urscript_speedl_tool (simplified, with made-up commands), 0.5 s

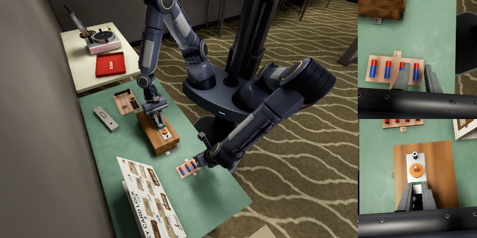R -97 682 553, 24 88 -42, -87 0 -49, 15. L 88 727 395, -25 86 44, 87 0 49, 25. Base. Camera 783, -1 76 65, 100 1 0

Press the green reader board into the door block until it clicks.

right: speedl(in_tool([-0.014, 0.000, 0.028, 0.00, 0.00, 0.00]), a=5)
right: rq_move(255)
left: speedl(in_tool([0.001, 0.002, -0.001, 0.00, 0.00, 0.00]), a=5)
left: rq_move(196)
set_base([0.000, 0.000, 0.000])
